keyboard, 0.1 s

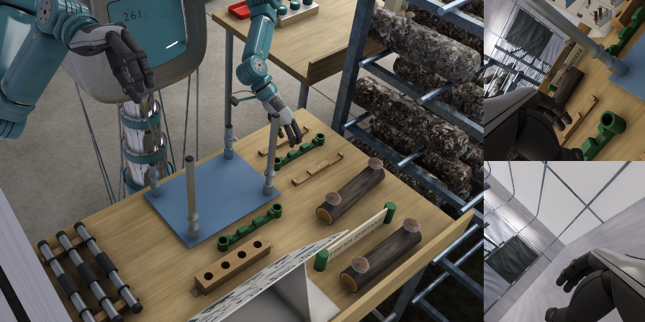R -143 474 630, 51 57 -64, 36 -82 -44, 35, tips 15 22 124, 24 72 125, 6 73 126. L 165 982 1086, 29 96 2, -62 18 77, 38, tips 15 -20 124, 24 -73 125, 7 -73 125. Base. Camera 1066, 2 70 71, 100 -3 0

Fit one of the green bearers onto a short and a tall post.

L> d4 f12 x1
